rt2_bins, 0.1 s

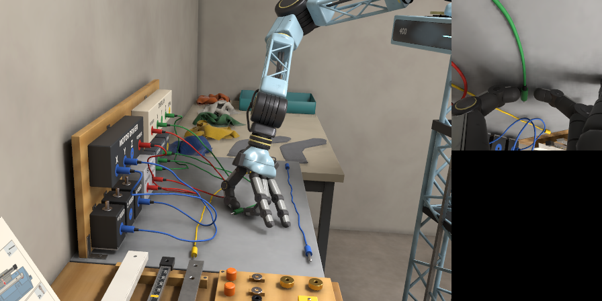R 621 39 5, 27 20 -94, -54 84 3, 22, tips 0 -24 157, 30 126 155, 0 22 160, -30 123 159. Base. Camera 880 1143 529, -18 -94 -30, -98 18 4

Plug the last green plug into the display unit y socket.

0 128 128 128 128 128 128 219 128 129 128 128 128 128 128 126 127 128 128 128 128 128 128
